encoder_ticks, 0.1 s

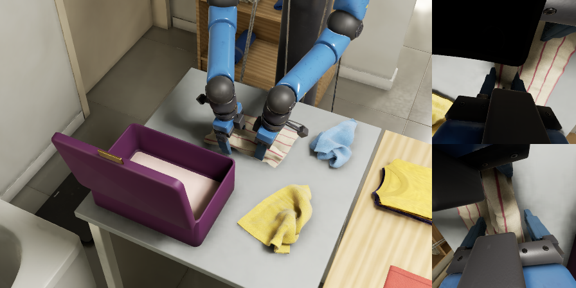R joints -28 22 59 10 -89 -65, 454 27 29, -21 9 -97, 98 5 -20, 86. L joints -9 3 83 10 -83 -79, 448 120 17, 1 -17 -98, -100 -5 -1, 34. Torso joints 774. Base. Camera 1448 541 1225, -58 -34 -74, -50 87 0
1731,2294,2720,2164,1036,1305,86,1947,2080,2991,2160,1099,1148,34,774,0,0,2048

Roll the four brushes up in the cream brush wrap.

1731,2290,2728,2163,1035,1305,86,1947,2080,2991,2159,1099,1148,34,774,0,0,2048
